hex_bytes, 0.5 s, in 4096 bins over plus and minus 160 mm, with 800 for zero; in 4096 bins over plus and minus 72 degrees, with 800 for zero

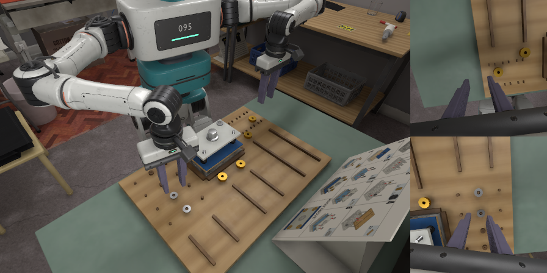R -75 542 384, 0 100 0, -89 1 -46, 36. L 228 516 752, 0 100 0, -74 0 -68, 42. Base. Camera 619, 1 69 72, 100 -1 0

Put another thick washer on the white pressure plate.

824840855800800800B84800800800800800800AC0800800800
